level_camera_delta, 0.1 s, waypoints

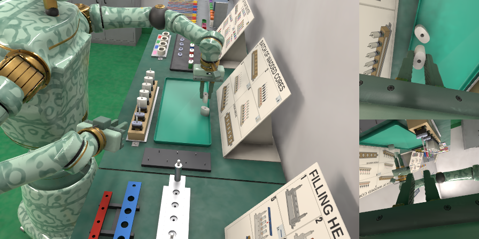R -141 512 640, 31 33 89, -94 -1 33, 18. L 134 603 964, 0 100 0, -100 0 2, 20. Base. Camera 678, 3 60 80, 100 -5 0

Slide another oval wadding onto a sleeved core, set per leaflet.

R500500501 L490450500500493500499 B500500500
